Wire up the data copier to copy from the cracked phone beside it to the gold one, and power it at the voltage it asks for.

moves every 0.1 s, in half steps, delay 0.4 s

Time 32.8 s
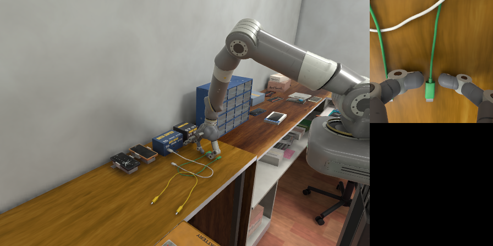C524 R523661512488599498432493573018t500478658i530625657m500519660r470625657e547515453

Rt500504500m500495500
Rt500504500m500495500
Rt500504499m500495500
Rt500505499m500495500
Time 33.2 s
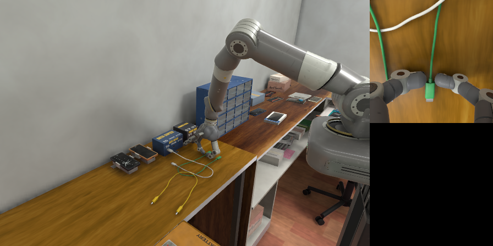C524 R523661512488599498432493573010t500481658i530625657m500514660r470625657e547515453

hold
Rt500504500
Rt500504500m500495500
Rt500504500
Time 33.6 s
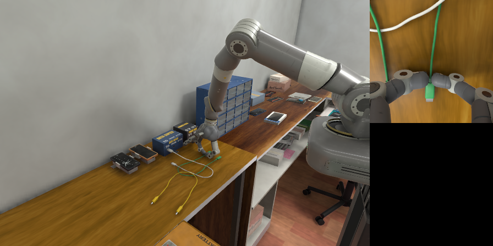C524 R523661512488599498432493573000t500485658i530625657m500509660r470625657e547515453

Rt500505500
Rt500506499
hold
Rt500504497i500499501m500493496
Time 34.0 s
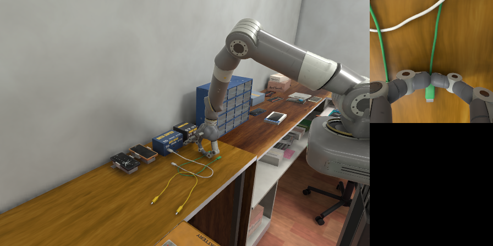C524 R523661512488599498433493573000t500488659i530625657m500507661r470625657e547515453

Rt500509493i500494505m500484489r500494505
Rt500515489i500493506m500476482r500493506
Rt500516488i500492506m500474480r500493506
Ri500492506m500474481r500492506
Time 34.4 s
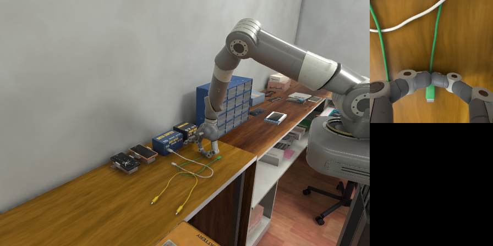C524 R523661512488599498433493573000t500489660i530625657m500507662r470625657e547515453

Ri500492506r500492506
Ri500492505r500492506
Ri500492505r500492505
Ri500492505r500492505
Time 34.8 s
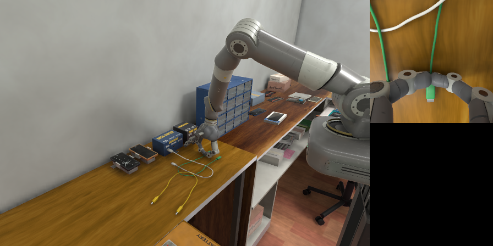C524 R523661512488599498433493573000t500489659i530617663m500507661r470618663e547515453

R500498500i500492505r500492505
R500492500i500492505r500492505
R500482500t500515490i500492504m500476483r500492504
R500472500t500511492i500493503m500481487r500494503
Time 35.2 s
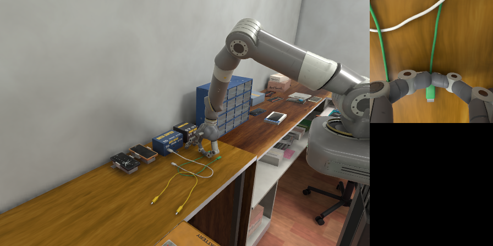C524 R523661512488599498433493573000t500489659i530608669m500507661r470609669e547515453

R500464500t500508495i500494502m500486492r500495502
R500464500i500495502m500486491r500495502e505480482
R500478500i500498501
R500494500r500496501
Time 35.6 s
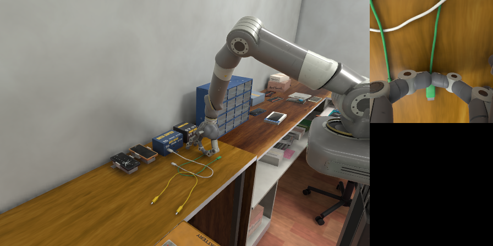C524 R522657512487599498432493573000t500489659i530597675m500507661r470600674e548513452

Ri500501500r500498501
hold
hold
Ri500514493r500513493
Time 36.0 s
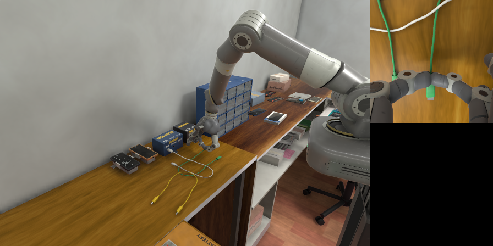C524 R523652512487599498432493573000t500489659i530593677m500507662r470595676e549510450

Ri500514492r500514492
Ri500514492r500514492
Ri500514491r500514491
Ri500513491r500513491
Ri500513490r500512491
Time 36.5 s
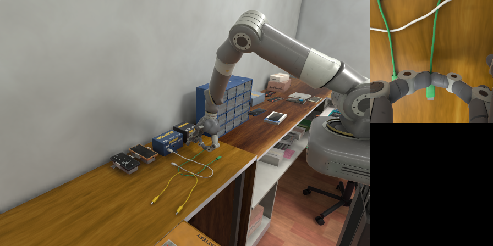C524 R523652512488599498432493573000t500489659i530603672m500507662r470603672e549510450

Ri500510491r500509493
Ri500508493r500507495
Rr500505496
hold
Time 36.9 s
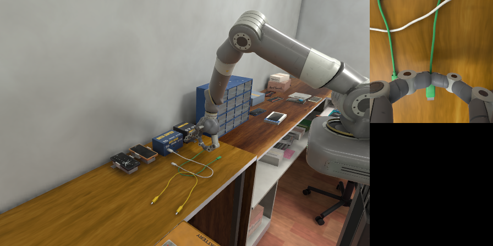C524 R523652512488599498432493573000t500489659i530619662m500507662r470618662e549510450

hold
Rr500501499
hold
hold
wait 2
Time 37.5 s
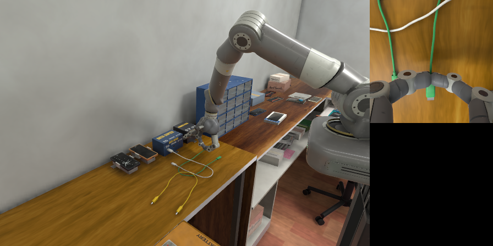C524 R523652512488599498432493573000t500489659i530627655m500507662r470626655e549510450

hold
hold
hold
hold
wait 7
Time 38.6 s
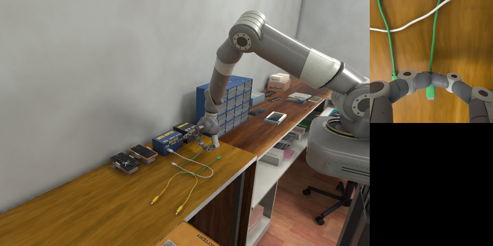C524 R523652512488599498432493573000t500489659i530627655m500507662r470626655e549510450

R512496500503486499500
R521492500503472499500
R523488499503464499500
R519490499504458497500
R501494494504450497500
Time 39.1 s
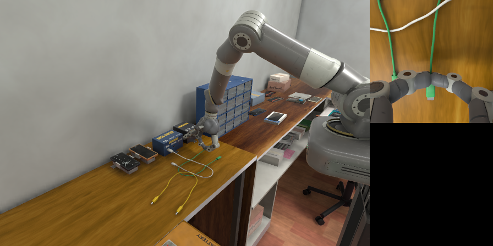C524 R523652512488599498432493573000t500489659i530627655m500507662r470626655e549510450

R481498492505444498500
R471500491505440498500e496504498
R467502489504440497500
R461504488504440497500
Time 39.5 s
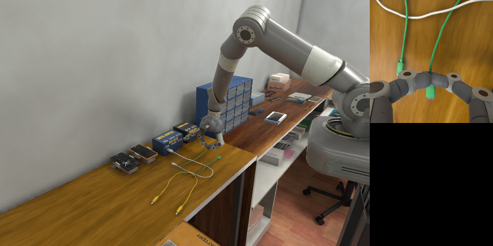C524 R527650511490599497413492548000t500489659i530627655m500507662r470626655e553505453

R457506490504440497500
R456504490503440499500
R454504489503440499500
R459504491503446499500
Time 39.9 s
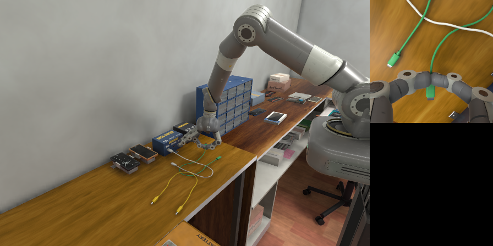C524 R521650509492600497401492510000t500489659i530627655m500507662r470626655e553506453

R466504495503452499500
R474502497500458500500e494512503
R478502499500466500500e494512503
R473504499500476500500
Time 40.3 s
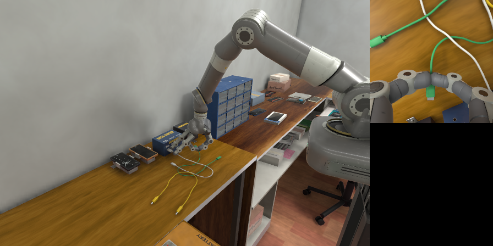C524 R512651507495600496407494463000t500489659i530627655m500507662r470626655e551509455

R468504501500484500500
R462504511500492500500
R460504519
R465502522
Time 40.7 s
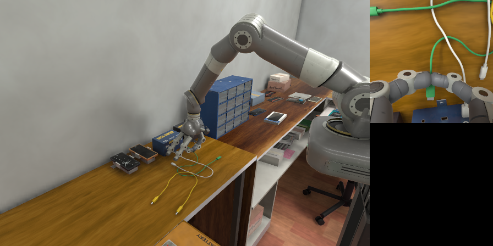C524 R505652506497600496426495433000t500489659i530627655m500507662r470626655e550513456

R476502519
R488500509
R496500503
R500500500501498503500
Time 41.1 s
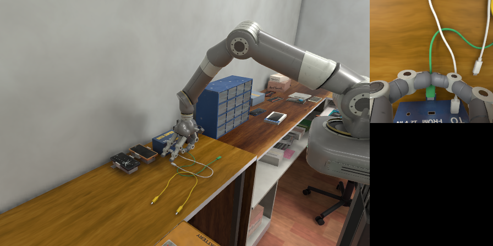C524 R496653509498600495430495429000t500489659i530627655m500507662r470626655e547519458

hold
R500498500500500500500
hold
hold
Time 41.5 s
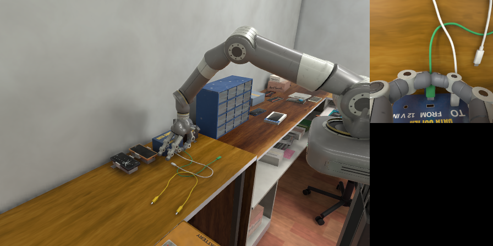C524 R494654511498600495429495429000t500489659i530627655m500507662r470626655e547521459

R496502507501500498500
R492502511502500496500
R490502510
R492500507
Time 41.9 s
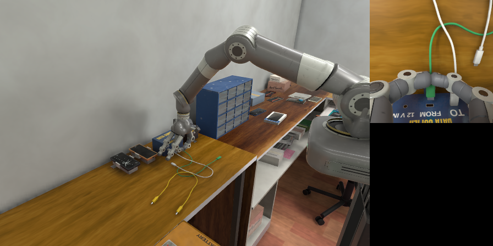C524 R494653511497600495430495429000t500489659i530627655m500507662r470626655e547520459

R494498506
R494500506
R493500505
R495500504
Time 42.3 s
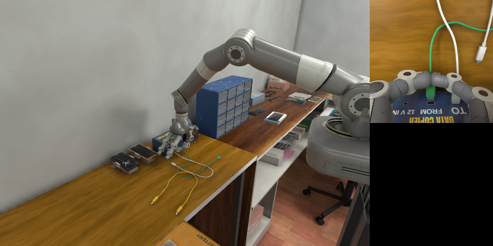C524 R492654513499600496430497429000t500489659i530627655m500507662r470626655e546523459

R497500505
R495500504
hold
hold
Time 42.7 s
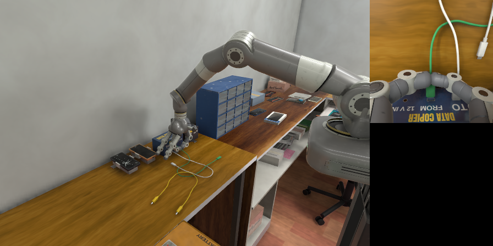C524 R491654514499600496430496429000t500489659i530627655m500507662r470626655e546524460

hold
R496498503
R495498504
R493498505
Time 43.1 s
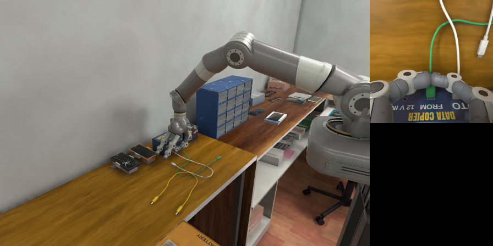C524 R491654514499600496430497429000t500489659i530627655m500507662r470626655e546525460

R492498507
R491498509
R490498510
R490498510
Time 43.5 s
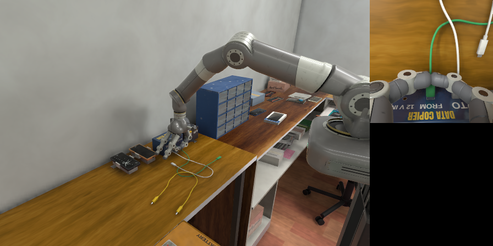C524 R490654514499600496430496429000t500489659i530627655m500507662r470626655e546525460

R491500509500500500500
R492500507
R491500509
hold
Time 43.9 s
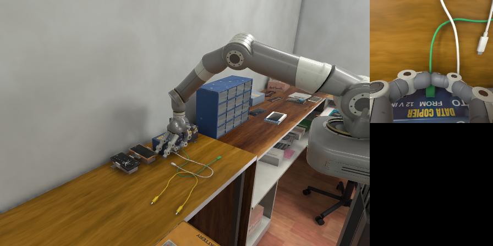C524 R489654515499600496430496429000t500489659i530627655m500507662r470626655e546526461

hold
R494500506
R498500504
R502500501
R505498498
